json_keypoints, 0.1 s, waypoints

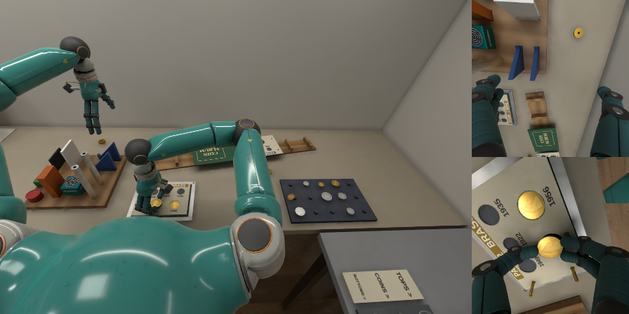R 343 54 22, -2 1 -100, -92 38 2, 30, tips 0 -25 129, 12 22 131, -12 22 131. L 608 261 189, 0 0 -100, 100 0 0, 126, tips 0 83 140, 12 -82 142, -12 -82 142. Base. Camera -91 -154 651, 72 -9 -68, -6 -100 6
{"right": {"points": [345.1, 53.7, 141.8, 366.1, 44.8, 21.4, 320.1, 64.0, 22.3], "thumb": [0.0, -25.2, 129.2], "index": [11.5, 21.7, 130.8], "middle": [-11.5, 21.8, 131.0]}, "left": {"points": [608.2, 261.2, 308.6, 680.7, 261.1, 188.3, 534.6, 261.5, 189.0], "thumb": [0.0, 83.0, 140.3], "index": [11.5, -82.3, 141.5], "middle": [-11.5, -81.7, 141.8]}, "base": [0.0, 0.0, 0.000]}

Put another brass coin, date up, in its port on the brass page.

{"right": {"points": [342.8, 54.3, 138.8, 358.6, 48.4, 18.7, 326.3, 61.8, 18.9], "thumb": [0.0, -21.2, 128.2], "index": [11.5, 18.7, 129.8], "middle": [-11.5, 17.8, 130.0]}, "left": {"points": [607.6, 260.9, 308.9, 680.0, 260.7, 188.5, 534.2, 261.1, 189.2], "thumb": [0.0, 83.0, 140.4], "index": [11.5, -82.4, 141.6], "middle": [-11.5, -81.3, 142.1]}, "base": [-0.2, -0.1, 0.000]}
